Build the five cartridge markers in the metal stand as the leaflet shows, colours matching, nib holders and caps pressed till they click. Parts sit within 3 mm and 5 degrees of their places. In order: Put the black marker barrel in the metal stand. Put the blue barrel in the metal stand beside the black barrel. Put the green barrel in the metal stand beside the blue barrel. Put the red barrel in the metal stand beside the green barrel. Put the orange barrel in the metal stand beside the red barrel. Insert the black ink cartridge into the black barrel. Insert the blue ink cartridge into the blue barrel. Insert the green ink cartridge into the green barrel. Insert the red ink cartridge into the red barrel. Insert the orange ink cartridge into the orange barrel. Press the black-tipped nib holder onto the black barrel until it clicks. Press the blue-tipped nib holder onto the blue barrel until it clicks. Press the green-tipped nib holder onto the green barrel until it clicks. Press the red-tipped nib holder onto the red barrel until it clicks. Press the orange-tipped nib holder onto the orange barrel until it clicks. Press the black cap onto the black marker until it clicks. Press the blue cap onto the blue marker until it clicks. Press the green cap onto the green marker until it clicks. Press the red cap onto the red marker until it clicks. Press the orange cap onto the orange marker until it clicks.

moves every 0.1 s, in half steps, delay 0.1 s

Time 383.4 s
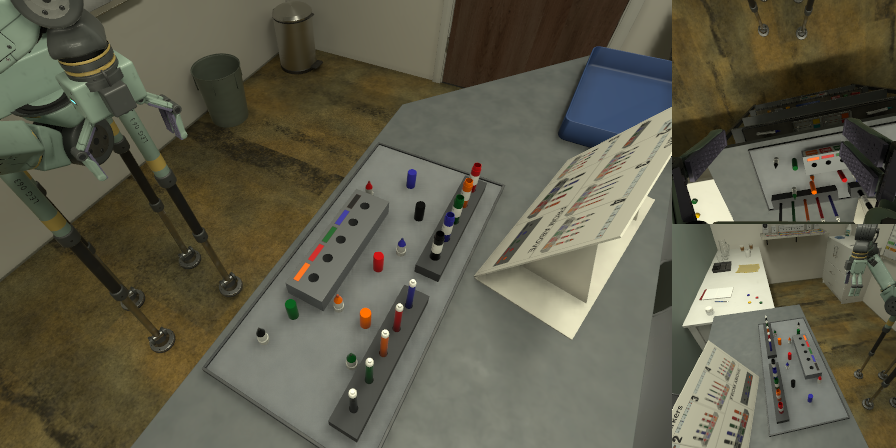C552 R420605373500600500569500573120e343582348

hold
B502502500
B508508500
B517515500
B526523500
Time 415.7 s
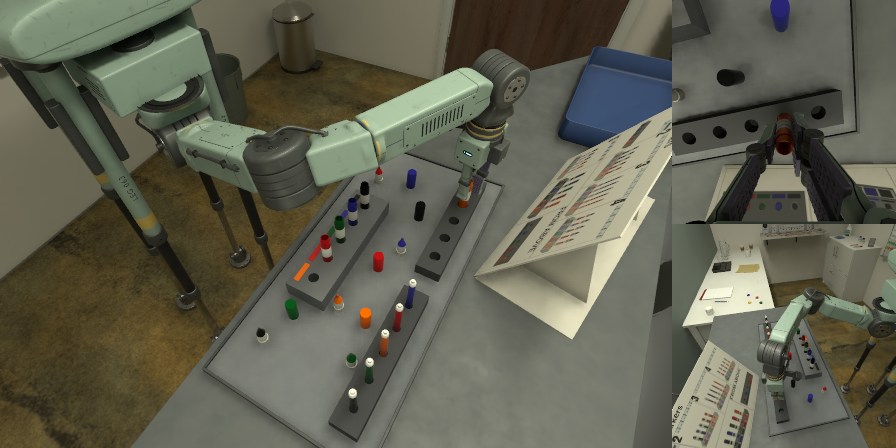C552 R559654396500600500568500573017e477602360

R496408499
R491400495
R470410484
R445430469
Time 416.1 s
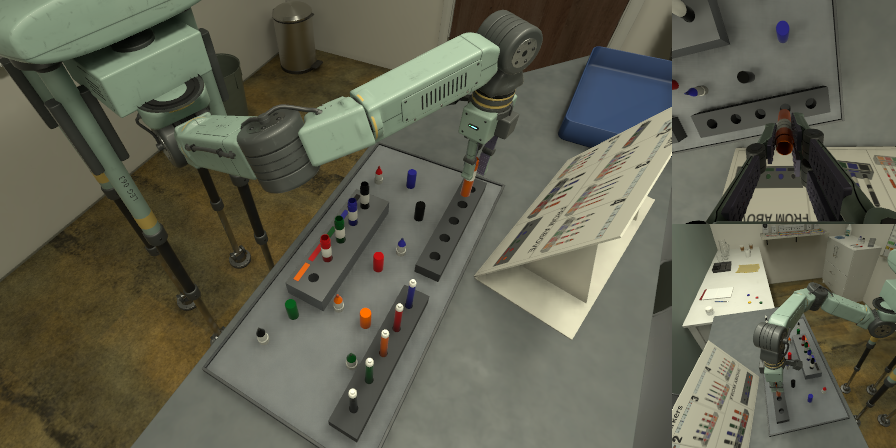C552 R559637395500600500568500573016e476595363

R422460455
R406486445
R401502444
R401504444e400496447
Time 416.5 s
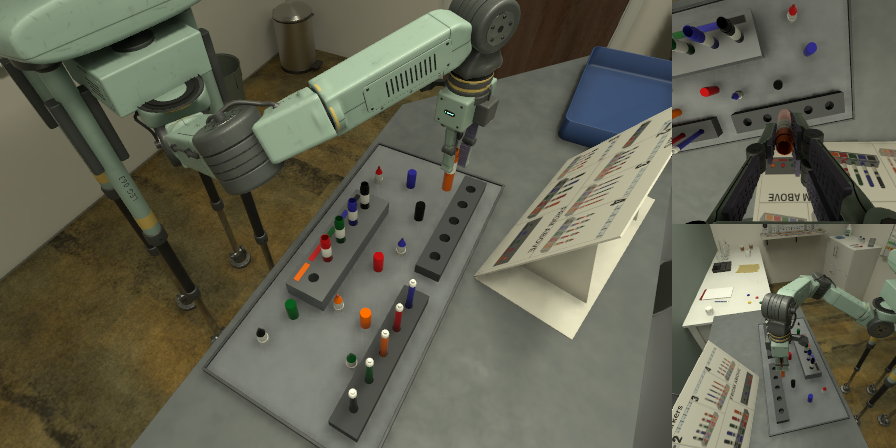C552 R544627387501600500568500573016e462590355

R405504445
R405504445
R403504444
R403504444
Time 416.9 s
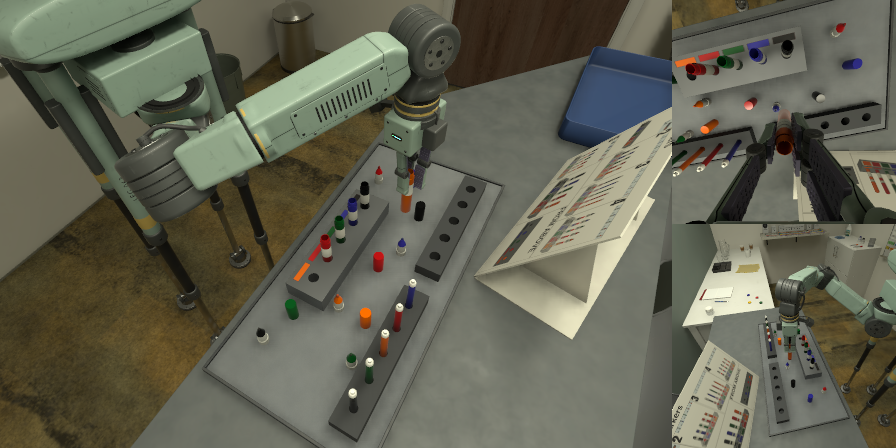C552 R523628375501600500568500573016e441590344

R401504444
R401504444e396518484
R403504444e400520490
R405510445e401528492
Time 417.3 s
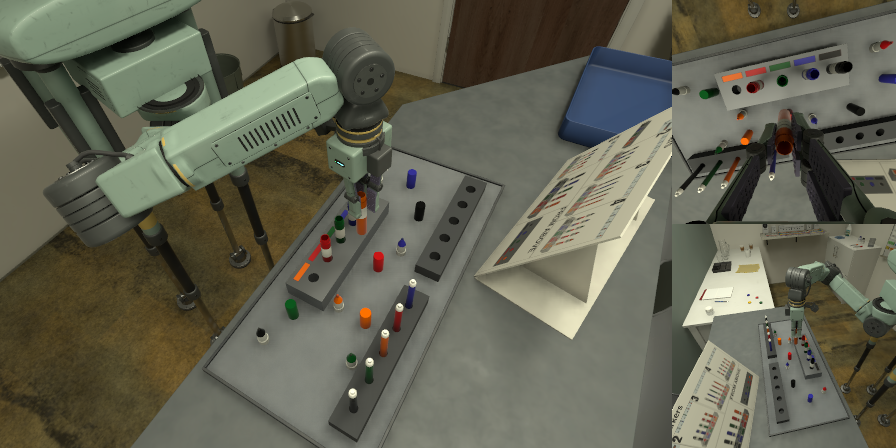C552 R502628363501600500568500573016e419594339

R417532453e411538494
R432558463e424546494
R460568476
R482564490e469524498
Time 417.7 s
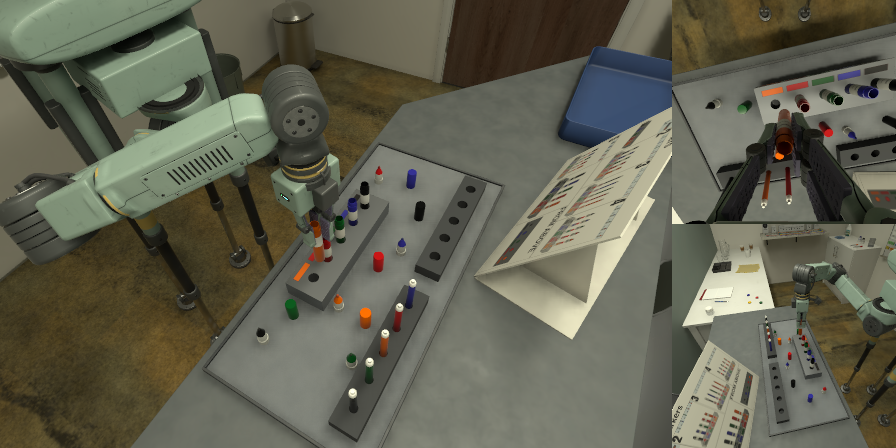C552 R484635353500600500568500573016e400601337

R495540496500500500500e482502504
hold
hold
hold
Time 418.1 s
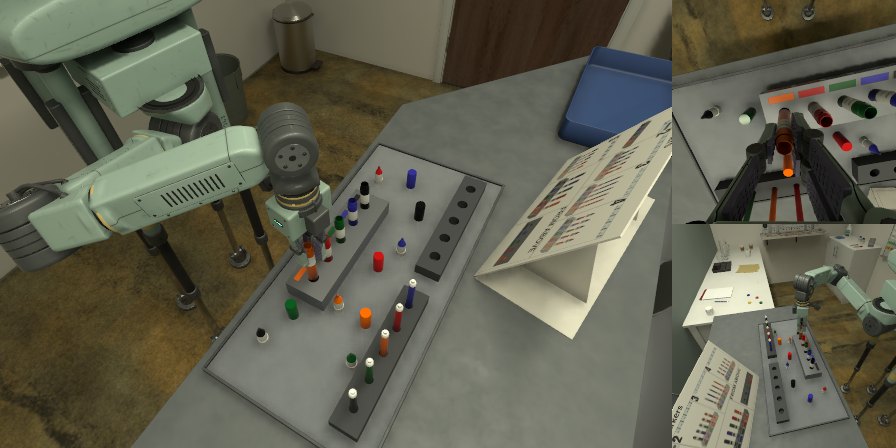C552 R482643352500600500568500573016e396604337

R500504500
R500508500
R500514500
R499522502
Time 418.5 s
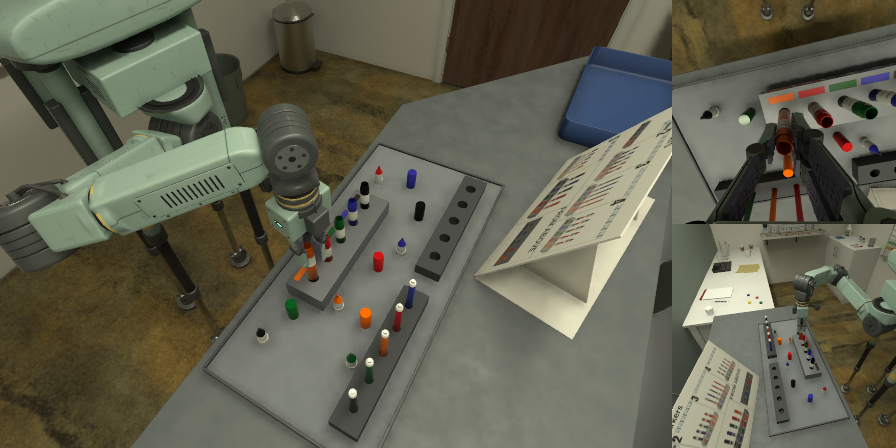C552 R482644352500600500568500573016e396604337

R499528502
R500530500
R500526500
R500520500
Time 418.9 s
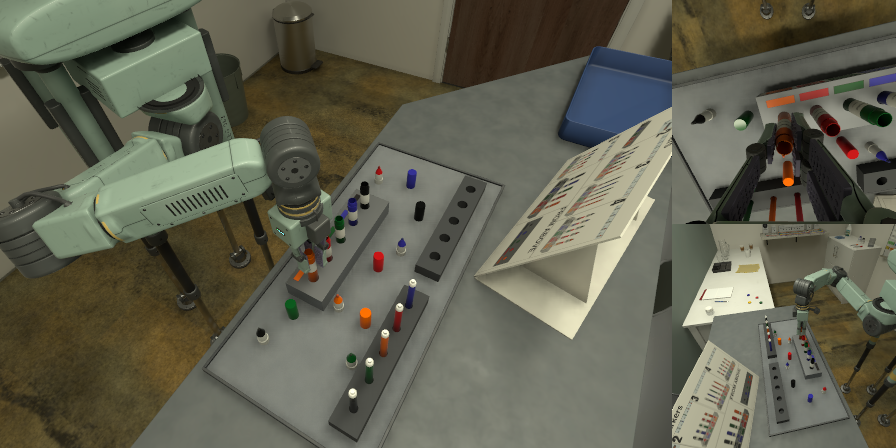C552 R482650352500600500568500573016e395607337

R500512500
R500506500500500500515
R500504500
hold
